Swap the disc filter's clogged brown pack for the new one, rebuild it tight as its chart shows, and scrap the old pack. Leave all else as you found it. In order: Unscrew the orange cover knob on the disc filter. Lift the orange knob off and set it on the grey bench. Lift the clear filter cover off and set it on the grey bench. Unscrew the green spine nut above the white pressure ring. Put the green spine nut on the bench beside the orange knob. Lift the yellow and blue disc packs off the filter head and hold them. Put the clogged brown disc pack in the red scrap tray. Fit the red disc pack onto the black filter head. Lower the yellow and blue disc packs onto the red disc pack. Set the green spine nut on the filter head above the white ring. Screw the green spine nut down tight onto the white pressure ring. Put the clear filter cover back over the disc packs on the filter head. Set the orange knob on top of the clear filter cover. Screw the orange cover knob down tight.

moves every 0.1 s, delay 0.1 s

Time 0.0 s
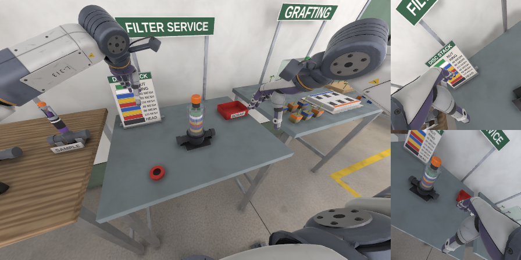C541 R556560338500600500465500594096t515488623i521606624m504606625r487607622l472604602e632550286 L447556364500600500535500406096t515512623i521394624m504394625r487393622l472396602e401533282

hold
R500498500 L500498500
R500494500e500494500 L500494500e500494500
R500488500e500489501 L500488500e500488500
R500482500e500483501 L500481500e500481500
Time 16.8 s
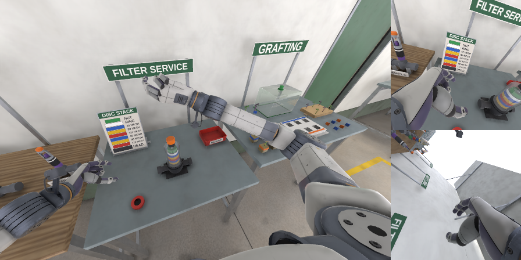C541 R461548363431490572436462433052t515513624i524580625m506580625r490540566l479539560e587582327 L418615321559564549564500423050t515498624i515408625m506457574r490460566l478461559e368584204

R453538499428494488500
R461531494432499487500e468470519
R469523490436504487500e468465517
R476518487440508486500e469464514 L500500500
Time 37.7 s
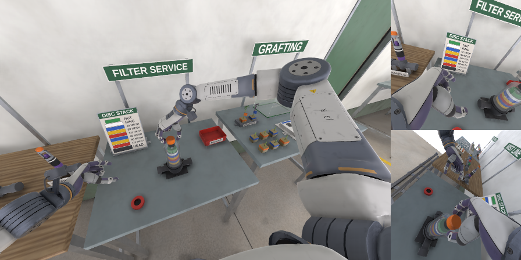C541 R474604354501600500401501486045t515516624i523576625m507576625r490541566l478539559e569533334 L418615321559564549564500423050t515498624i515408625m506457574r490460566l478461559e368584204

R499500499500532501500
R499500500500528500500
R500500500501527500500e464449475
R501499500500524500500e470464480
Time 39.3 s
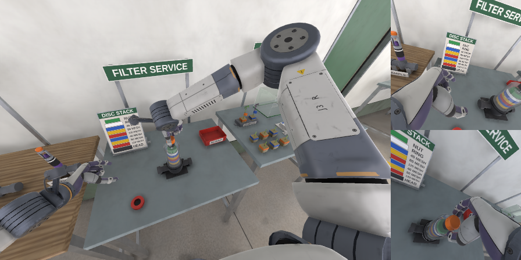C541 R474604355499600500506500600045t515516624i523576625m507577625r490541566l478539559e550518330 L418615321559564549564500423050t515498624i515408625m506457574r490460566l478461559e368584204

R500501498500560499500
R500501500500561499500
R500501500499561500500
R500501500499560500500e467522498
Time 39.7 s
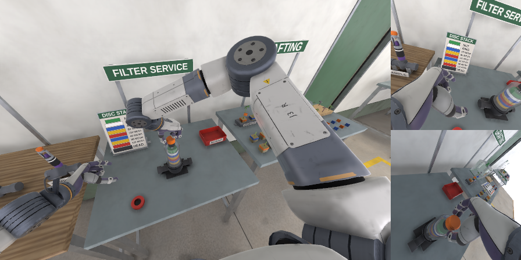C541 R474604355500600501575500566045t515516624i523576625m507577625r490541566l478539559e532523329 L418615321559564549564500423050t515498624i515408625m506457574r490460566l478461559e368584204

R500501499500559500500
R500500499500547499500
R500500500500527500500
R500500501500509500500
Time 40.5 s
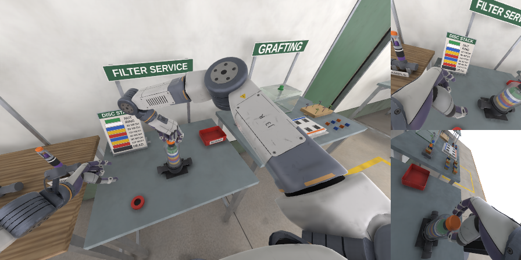C541 R474604354500600500600500500045t515516624i523576625m507576625r490541566l478539559e521532329 L418615321559564549564500423050t515498624i515408625m506457574r490460566l478461559e368584204

R500500500500493500500t501514498i500494499m500494499r500500499l501500499
R500500500500485500500t500504500i500496500m500496500r500500501l501500501
R500500500500477500500t500498501m500496501
R501499500500463500500i500497501m500497501r500500501e514482499
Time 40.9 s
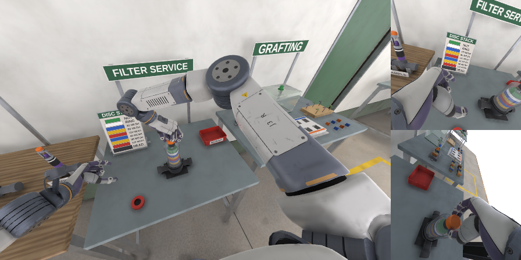C541 R473604354500600500599500512033t516522624i524571625m506571624r490540566l479539559e522531329 L418615321559564549564500423050t515498624i515408625m506457574r490460566l478461559e368584204

R502499500500450500500t499497500i500496500m500496500
R501499500500442500500t500504500i500499500m500499500
R500500500500440500500t501518496i499493498m500493497r500500498l500500498e541492508
R499500500500440500500t502531491i498487496m499488495r500500497l500500497
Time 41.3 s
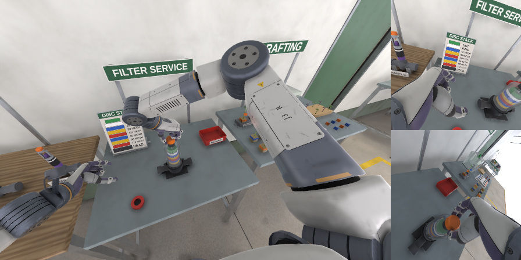C541 R474604354500600500572500569033t515520625i524570626m506568625r490540566l479539560e529525329 L418615321559564549564500423050t515498624i515408625m506457574r490460566l478461559e368584204

R500500500500441500500t503535487i498483494m499485493
R500499500500441500500t502532488i498483495m499485494r500500497l501500497e552496504
R500499500500440500500t502533488i498482495m500484494r500500497
R500499500500440500500t502532489l500500498e554502500
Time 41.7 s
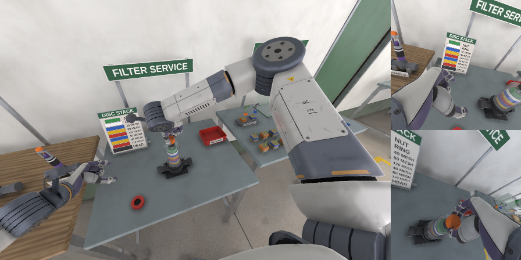C541 R474604354500600500502500600029t516525624i523569625m505567624r490540563l479540556e547523332 L418615321559564549564500423050t515498624i515408625m506457574r490460566l478461559e368584204

R500499500500442500500t501530489i498483495m500485494r500500497l500500498
R500499499500446500500t501527491i498484496m500486495l500500498
R499499499499452501500t500524492i499486496m500488495r500500497l500501498e533509498
R500499498499457501500t500521494i499487497m500489496r500501497l500501498
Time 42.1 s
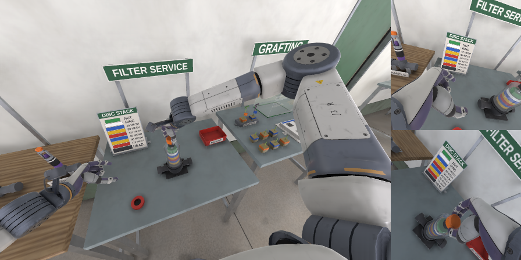C541 R474604354501600501434500575029t516525624i523569625m506568625r490540560l479540554e566526332 L418615321559564549564500423050t515498624i515408625m506457574r490460566l478461559e368584204

R500499498499460500500t500520495l500501498
R499499498500462500500t501519495i498488497m500489496e515525504
R499499498499462500500t501518495r499501499l500501499e513542508
R500499498499460500500i499489497m500490497l500501499e508553510
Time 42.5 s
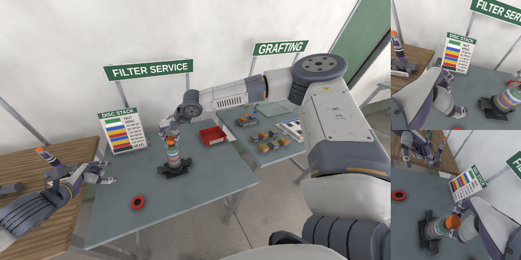C541 R474604354500600501406500533030t514524624i524569625m506568625r491541557l479541552e574530332 L418616321559564549564500423050t515498624i515408625m506457574r490460566l478461559e368584204

R501499498499457500500i499490497r499501499
R501499498499454500500t502520494i499489497m499489496r500501499
R501499498499448499500
R500499498499443499500t502522494i498487497m500488496r500501499
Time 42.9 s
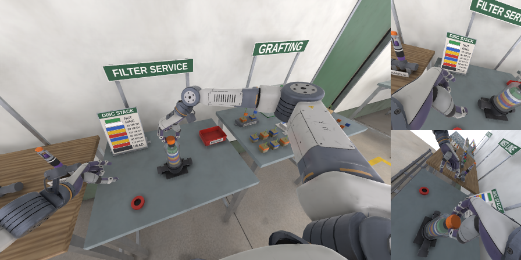C541 R474604355500600501402500478030t514524624i524569625m506568625r490542556l478542551e575548335 L418615321559564549564500423050t515498624i515408625m506457574r490460566l478461559e368584204

R501499498498440499500m500487495e449515508
R501498498498439500500t503523493
R501498498499439500500
R501498498500440499500t503522494e436500498
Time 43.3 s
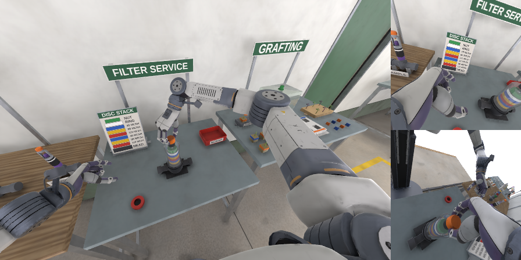C541 R474603354499600500446500416029t514524624i524569625m506568625r490543556l478542551e558554338 L419615321559564549564500423050t515498624i515408625m506457574r490460566l478461559e368584204

R501498498501440499500
R501498498501440499500t503522494i499488497m500489496e444488490
R501498498500440499500e450478487
R501498499500440499500t503521494i499490497m500491497e457464484
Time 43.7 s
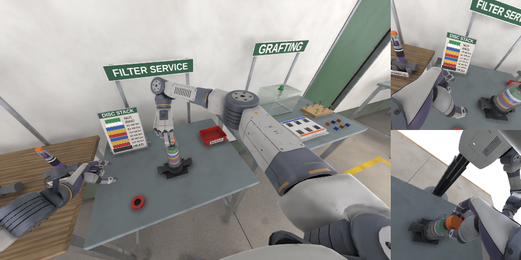C541 R473603354499600500520500402029t514523625i524568625m506567625r490543556l478542551e535554337 L418615321559564549564500423050t515498624i515408625m506457574r490460566l478461559e368584204

R502498499500439499500i499491497e466462484
R502497500501448499500t502520494m500492497
R502498500500468499500e489486494
Rt502523494m500492497
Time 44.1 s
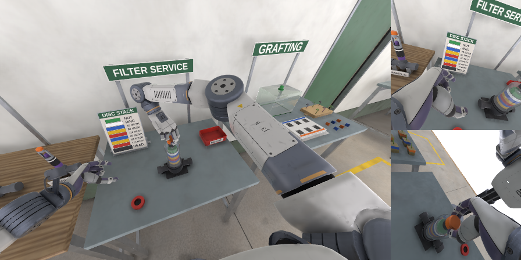C541 R474603354500600500580500440030t515522624i524568625m506566625r490543556l478542551e522543332 L419615321559564549564500423050t515498624i515408625m506457574r490460566l478461559e369584204

Rt501524493i498489497m500491496
Rt502526493m500490496
Rt502522495i499491498m500492497
R501498500501502500500t501509498i500496499m500496499
R501498500501505500500t500499500i500501500m500501500
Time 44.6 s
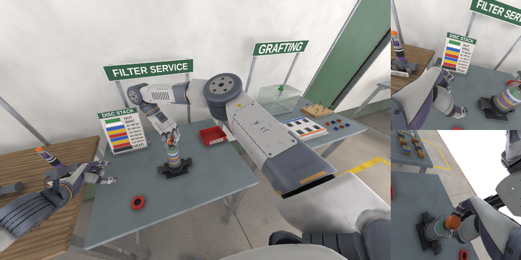C541 R474604354500600500583499445030t515522625i524568625m506567625r490543556l478542551e521541331 L418615321559564549564500423050t515498624i515408625m506457574r490460566l478461559e368584204

R501498500500512500500t500497500i500503500m500503500
R501498500500521501500t500496500i500505500m500505500
R501500500500535501500t501494500i500508500m500509500r500499504l500499503e511506506
R500501500500548500500t501496500i500506500r500499503
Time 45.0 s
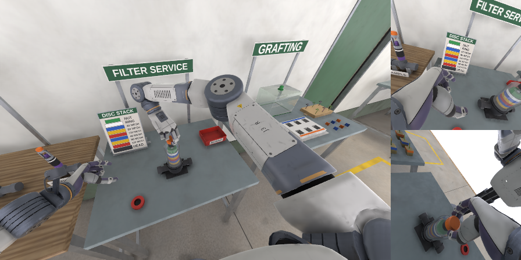C541 R474603354500600500571500430037t515519625i524571625m506571625r490543556l478542551e521542332 L418615321559564549564500423050t515498624i515408625m506457574r490460566l478461559e368584204

R500501501500556500500t500499500r500498507l501498506e530504510
R500500500500560500500r500499504l500499503
R501500500500560501500l500500503e553494511
R501500499500560501500r500500502l500500502e560498510
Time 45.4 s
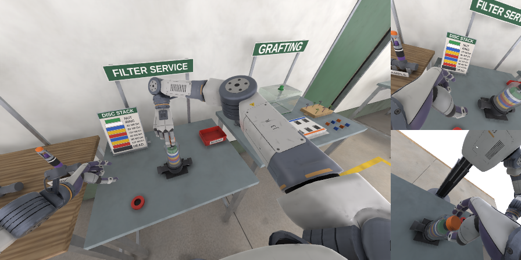C541 R474603354501600501507501400045t515516625i524576625m506577625r490541562l478540556e531544335 L418615321559564549564500423050t515498624i515408625m506457574r490460566l478461559e368584204

R501500500500560501500r500500502
R500500500500560501500r500500502
R500500500500560501500r500500502l501500501e558486496
R499500499500560501500
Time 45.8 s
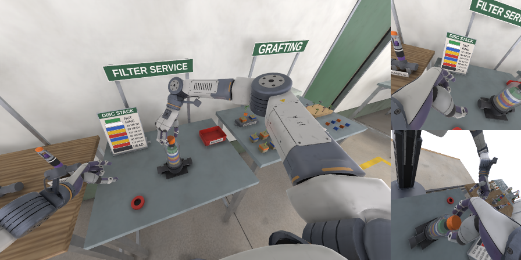C541 R474603354501600500435501424045t515517625i524576625m506577625r490541564l478540558e554543338 L418615321559564549564500423050t515498624i515408625m506457574r490460566l478461559e368584204

R499499498501559501500l500500501e539466487
R499499499501558501500r500500501l500499501e524453483
R500499499501549501500
R500500499500537501500
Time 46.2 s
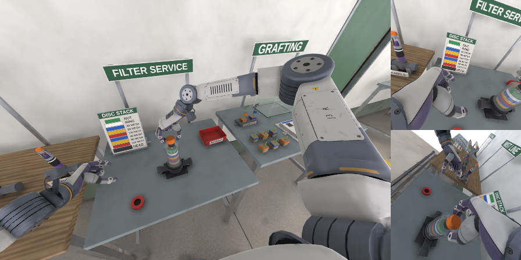C541 R474603354501600500400501491045t515517625i524576625m506577625r490541566l478539559e569531334 L418615321559564549564500423050t515498624i515408625m506457574r490460566l478461559e368584204

R499500499500528501500e480453481
R499500500500525500500
R500500500500525500500e466455477
R501500500500523500500e475470483
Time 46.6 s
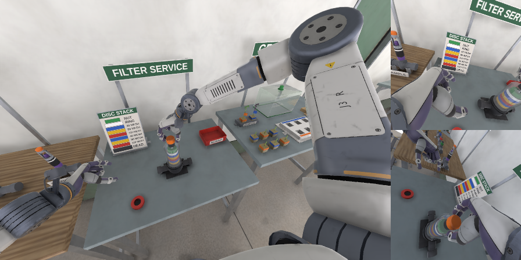C541 R474603354500600500405500532045t515517625i524576625m506577625r490541566l478539560e560509324 L418615321559564549564500423050t515498624i515408625m506457574r490460566l478461559e368584204

R501500499500521500500e486484490
R500500500500519500500e491491494
R500500501500519500500e492495496
R499500501500519500500e496499500
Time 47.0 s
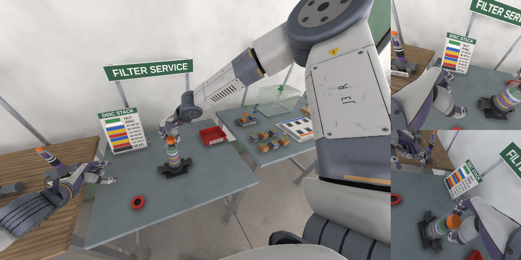C541 R474604354500600500417500555045t515517625i524576625m506577625r490541566l478539560e555504321 L418615321559564549564500423050t515498624i515408625m506457574r490460566l478461559e368584204

R499500500500520500500e501505504
R499500500500527500500e505515511
R500500500500541500500e503528518
R500500501500554500500e494538524
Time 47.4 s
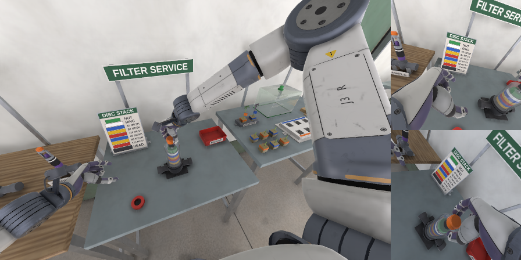C541 R474604354500600500442501581045t515517625i524576625m506577625r490541566l478539560e556509325 L418615321559564549564500423050t515498624i515408625m506457574r490460566l478461559e368584204

R500500501500559500500e478532519
R499500500500560500500
R499501499500560499500
R499501498500561499500e450513500
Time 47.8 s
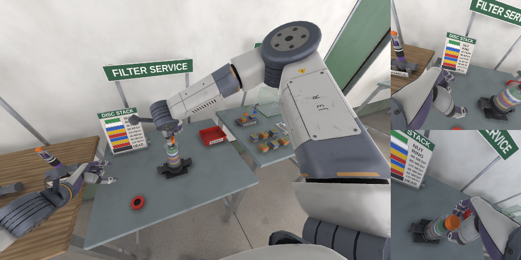C541 R474603354499600500505500600045t515517625i524576625m506577625r490541566l478539560e550517329 L418615321559564549564500423050t515498624i515408625m506457574r490460566l478461559e368584204

R500501499500560499500
R500501499500560500500
R500501500500560500500e461520498
R500501499499560500500
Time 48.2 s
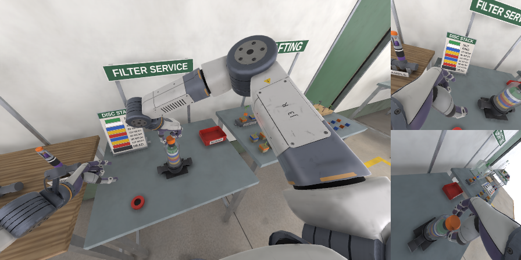C541 R474603354499600500575500567045t515517625i524576625m506577625r490541566l478539560e532523329 L418615321559564549564500423050t515498624i515408625m506457574r490460566l478461559e368584204

R500501499499560500500e472521498
R500500500499548500500
R500500501500527499500
hold
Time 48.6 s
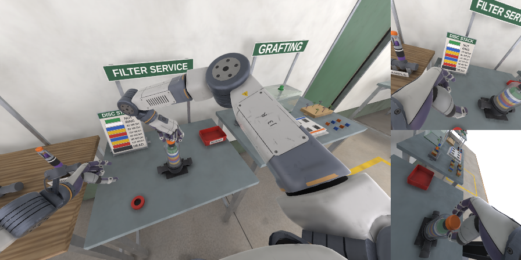C541 R474604354500600500600500503045t515517625i524576625m506577625r490541566l478539560e522530329 L418615321559564549564500423050t515498624i515408625m506457574r490460566l478461559e368584204

hold
hold
R500500500500496500500t500506500i500494500m500494500
R500500500500492500500t500504500i500499500m500499500
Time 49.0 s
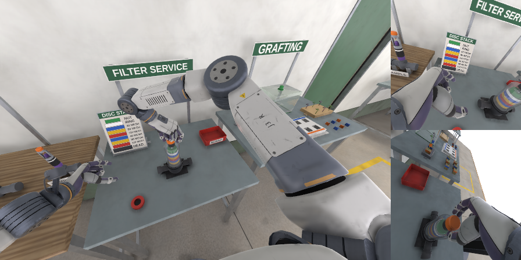C541 R474604354500600500600500500045t515517625i524576625m506577625r490541566l478539560e521531329 L418615321559564549564500423050t515498624i515408625m506457574r490460566l478461559e368584204

R500500500500485501500t501515497i499493499m500494498r500500498l501500499
R500500500500477501500t500505500i500495500m500495500r500499500l501500500
R500500500500463500500t500499500i500496500m500496500
R501499500500450500500i500502500m500497501r500500501e522479500
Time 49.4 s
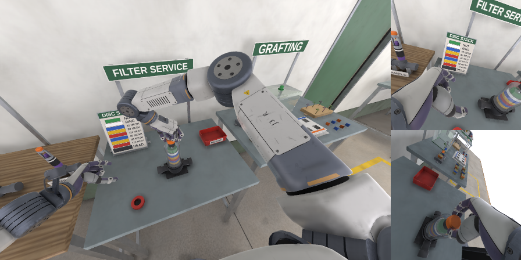C541 R474604354500600500598501522033t516523624i524570625m506570625r490540565l479539559e523530329 L418615321559564549564500423050t515498624i515408625m506457574r490460566l478461559e368584204

R501499499500442500500m500496500
R501499500500440500500t500515497i499493499m500495498r500501499l500500499e542490508
R500500500500441500500t502528492i499486497m500490496r500500497l500500498
R499500501500441501500t503535487i498481495m500486493l500500497
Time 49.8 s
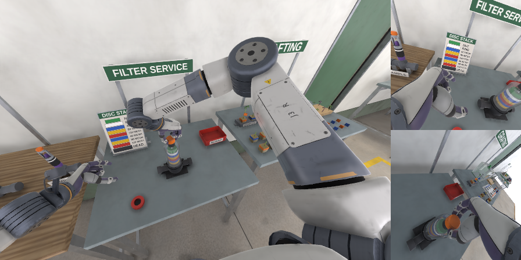C541 R474604354500600500557500582030t515524624i523570625m506568625r490540565l479539559e533523330 L418615321559564549564500423050t515498624i515408625m506457574r490460566l478461559e368584204

R499499501500440501500t503526492i499486497m500489496r500500497l501500497e553496504
R499499500500440500500t503522494i499488497m500491497r500500497
R499499500500440500500t504525492i498486496m500489496r500500497l501501498e554503500
R499499499500441500500t504520494i498488497m500491497r500500497l500500498
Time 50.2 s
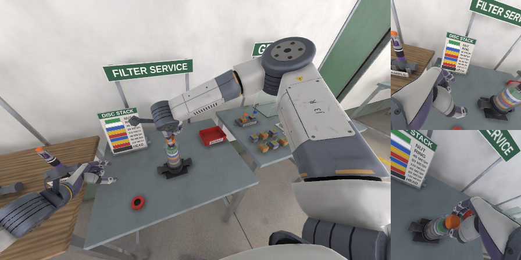C541 R474604354501600500483500599028t514525624i524570625m506568625r490540562l479539556e553523332 L418615321559564549564500423050t515498624i515408625m506457574r490460566l478461559e368584204

R499499499500447501500t504518495i498489497m500492497r500500497l500500498
R499499498500452501500l500500498e532508497
R499499498499457500500t504521494i499487497m500490497r500501497l500501498
R499499497500460500500t504523493i499486496m500489496
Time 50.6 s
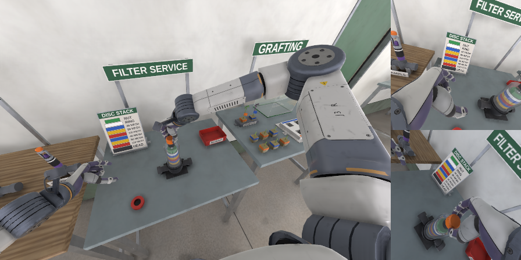C541 R474603354500600500424500565029t515526624i523570625m506568625r491540559l479539553e569526332 L418615321559564549564500423050t515498624i515408625m506457574r490460566l478461559e368584204

R499499497500462501500t504524492i498485496l500501499e515527505
R499499497499462501500r499501499l500501499e514541508
R499499497499460500500t505523493
R499499497499458499500r499501499l500501499
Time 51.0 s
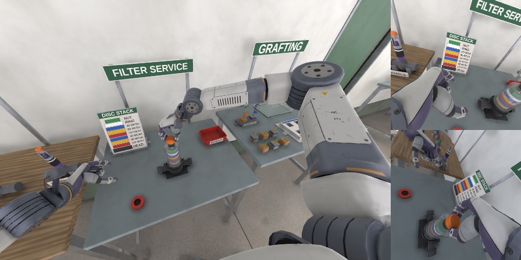C541 R474603355500600501401500514028t515526624i523570625m506568625r490541557l478541551e576539334 L418615321559564549564500423050t515498624i515408625m506457574r490460566l478461559e368584204

R500499497499456499500
R500499496498450499500
R501499496498443500500e462524510
R501499496498440500500
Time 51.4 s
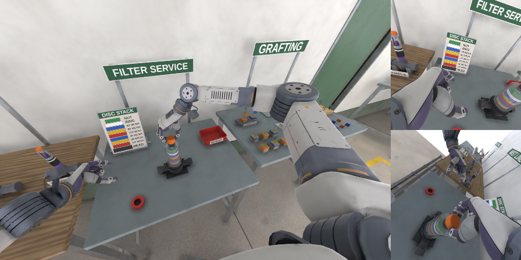C541 R474603355500600501407501462028t515526624i523570625m506568625r490542556l478542551e572548336 L418615321559564549564500423050t515498624i515408625m506457574r490460566l478461559e368584204

R501498496499439499500
R502498496499439499500e437505503
R502498497499439499500e436499498
R502498497499439499500
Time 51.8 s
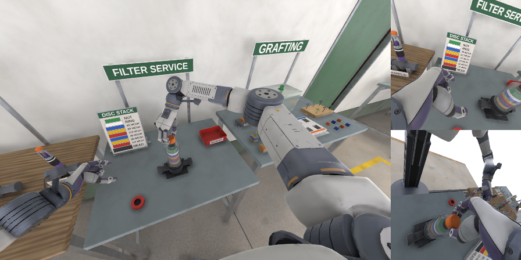C541 R473603355499600501461501408028t514526624i523570625m506568625r490542556l478542551e553553338 L419615321559564549564500423050t515498624i515408625m506457574r490460566l478461559e368583204

R503498497500440498500t506522493i499486496r500501500
R503498498500441498500e450487488
R503498498500441498500e455470486
R503497499500441498500e463461484
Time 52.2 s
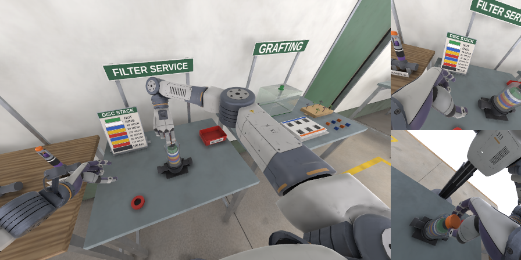C541 R473603354498600501536501407028t515525624i523569625m506567625r490542556l478542551e532552336 L419615321559564549564500423050t515498624i515408625m506457574r490460566l478461559e368584204

R503497500500445498500e475468486
R503497501500464498500
hold
R503497501500497499500
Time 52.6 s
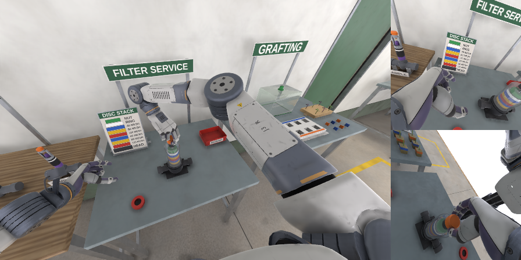C541 R473603354499600500583501444028t516525624i524569625m506567625r490543556l478542551e522541331 L419615321559564549564500423050t515498624i515408625m506457574r490460566l478461559e369584204

hold
Rm500491497
Rt504522493i498487497m500492497
R503497501500502499500t502511498i499494499m500496499
R503498501500504499500t500499500i500501500m500501500
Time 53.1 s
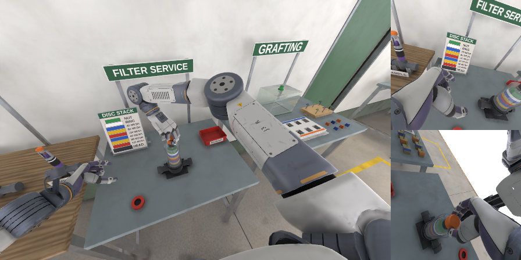C541 R473603354499600500583501445028t516525624i523569625m506567625r490543556l478542551e521541331 L418615321559564549564500423050t515498624i515408625m506457574r490460566l478461559e368584204

R503498501500510499500t500498500i500502500m500502500
R502498501500518499500t501496500i500505500m500504500
R502499501500532499500t501494500i500508500m500508500r500499502l500499502e508505503
R501499500500546499500t501494500i500505500m501509500r500499504l500499503
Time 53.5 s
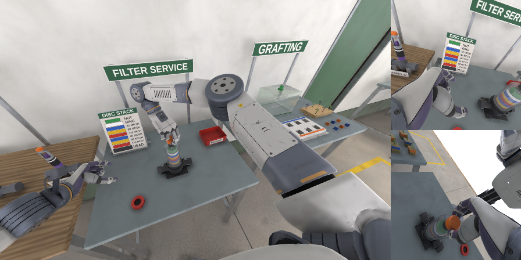C541 R474603354499600500574501432036t515521624i523573625m506570625r490543556l478542551e522542332 L418615321559564549564500423050t515498624i515408625m506457574r490460566l478461559e368584204

R500500499500556500500t500496500m501506500r500497505l501497504e528503510
R500500499500560500500t500499500r500499506l501499505
R501500499499561500500e549497512
R501500500499561500500r500501503l500500503e557501511
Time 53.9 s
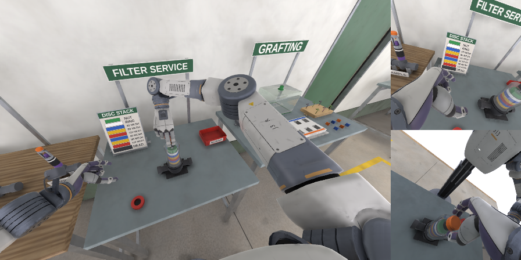C541 R474603354500600501512501401046t515516624i523577625m506577625r490540562l479539556e531543335 L418615321559564549564500423050t515498624i515408625m506457574r490460566l478461559e368584204

R500499500500561501500r500500502
R500500499500560501500r500500502l500500502
R500499499500561501500e560486497
R500499499500560501500
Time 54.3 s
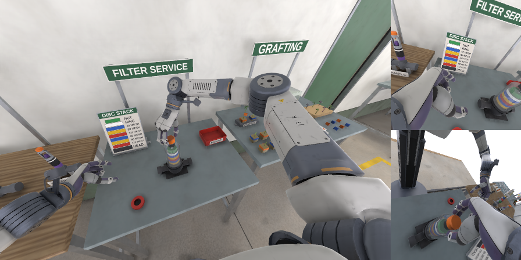C541 R474603354501600501438501422046t515517624i523577625m506577625r490540565l478539559e553543338 L418615321559564549564500423050t515498624i515408625m506457574r490460566l478461559e368584204

R499499499500560501500e542467487
R499500498500558501500
R500500498500552501500e509448481
R500500498500540501500
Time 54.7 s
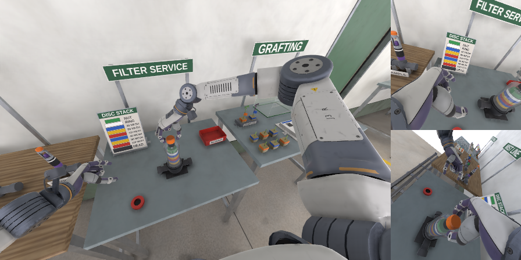C541 R473603355501600500401501487046t515517624i523577625m506577625r490541566l478539559e568532334 L418615321559564549564500423050t515498624i515408625m506457574r490460566l478461559e368584204

R499500499500530500500
R499500500500527500500
R500500501500526500500e465453477
R501500500500524500500e473466481
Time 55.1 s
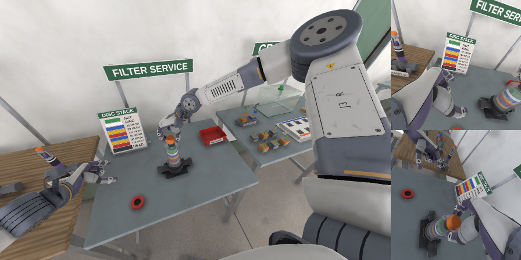C541 R473603354500600500404500528046t515517624i523577625m506577625r490541566l478539559e564513327 L418615321559564549564500423050t515498624i515408625m506457574r490460566l478461559e368584204

R501500499500521500500e483482489
R500500499500519500500e490491494
R500500501500519500500e492494496
R499500501500519500500e495498499
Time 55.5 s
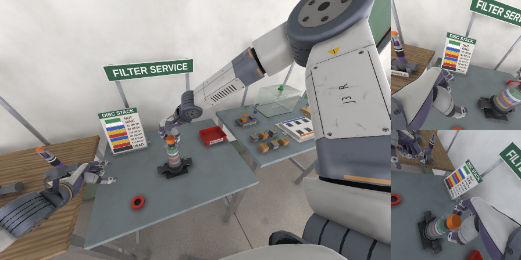C541 R474603354500600500415500553046t515517624i523577625m506577625r490541566l478539559e556504322 L418615321559564549564500423050t515498624i515408625m506457574r490460566l478461559e368584204

R499500500500519500500e500504503
R499500500500527500500e505515510
R500500501500541500500e503527518
R500500501500554500500e494537524
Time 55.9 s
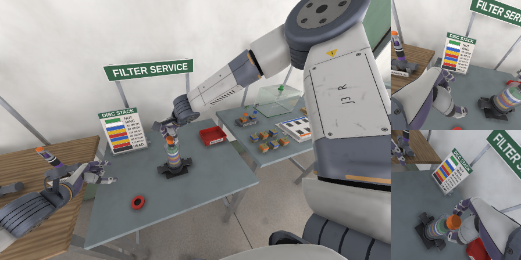C541 R474603354500600500435500576046t515517624i523577625m506577625r490541566l478539559e556505323 L418615321559564549564500423050t515498624i515408625m506457574r490460566l478461559e368584204

R500500501500560500500e478533520
R500501500500561500500
R499501499500561500500
R499500498500560499500
